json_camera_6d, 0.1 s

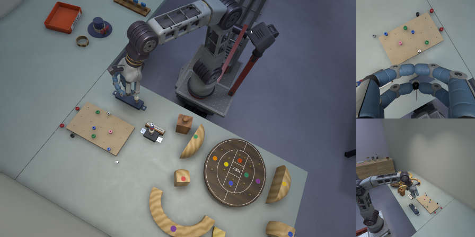R -217 -110 898, -42 56 71, -58 -77 27, 0, tips 18 -8 130, 18 5 130, -18 12 131, -18 -13 131. Base. Camera 1781, 12 -40 -91
{"arm": {"position": [-0.217, -0.110, 0.898], "rotation": [-0.696, 0.298, -0.653, -0.579, -0.771, 0.265], "gripper": 0.000, "thumb": [0.018, -0.008, 0.130], "index": [0.018, 0.005, 0.130], "middle": [-0.018, 0.012, 0.131], "ring": [-0.018, -0.013, 0.131]}, "base": [0.000, 0.000, 0.000]}

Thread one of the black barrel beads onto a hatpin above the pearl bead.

{"arm": {"position": [-0.208, -0.121, 0.902], "rotation": [-0.728, 0.251, -0.638, -0.527, -0.800, 0.286], "gripper": 0.000, "thumb": [0.018, -0.006, 0.130], "index": [0.018, 0.003, 0.129], "middle": [-0.018, 0.009, 0.129], "ring": [-0.018, -0.010, 0.129]}, "base": [0.000, 0.000, 0.000]}
